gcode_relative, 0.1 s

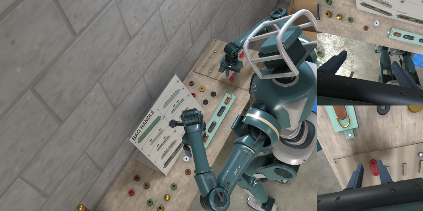R 357 -217 55, 0 1 -100, 100 3 0, 34. L 250 344 293, 0 0 -100, 0 -100 0, 110. Base. Camera -143 828 1493, 44 -39 -81, -83 -53 -19

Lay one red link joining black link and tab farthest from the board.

T1 G91 G1 X1.9 Y-9.9 Z-2.4 A-0.1 B-0.2 C0.0 S33.7
